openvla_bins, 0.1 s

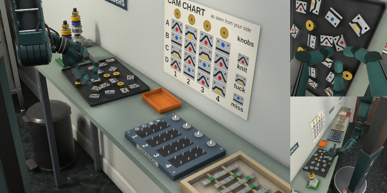R -208 -66 1469, 42 73 53, -88 47 4, 23, tips 0 -20 153, 17 10 153, -17 10 152. Base. Camera 729, -1 -87 -50

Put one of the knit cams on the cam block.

129 127 127 124 130 137 68 128 125 128 131 130 128 125 130 128 128 128 128
